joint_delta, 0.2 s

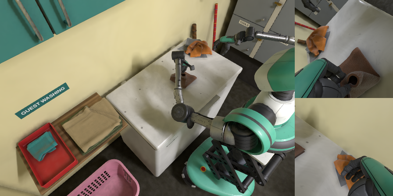R joints 53 87 -46 121 72 -50 34, 495 -302 1001, 11 14 -98, 99 12 12, 49, tips 15 15 124, 21 79 125, 4 79 125, -13 80 122, -28 82 110. L joints 69 14 -50 75 65 -88 -42, 562 9 955, 11 22 -97, -8 97 21, 0, tips 19 -46 122, 22 -62 127, 3 -53 123, -13 -52 122, -28 -54 109. Torso joints 259. Base. Camera 50 695 1906, 44 -35 -83, -66 -75 -4

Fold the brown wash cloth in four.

R500500500500500500500501t500501500i500500500m500500500r500500500l500499500 L520460472466472493520500t499487494i498518493m501502499r500500500l500500500 B500500500
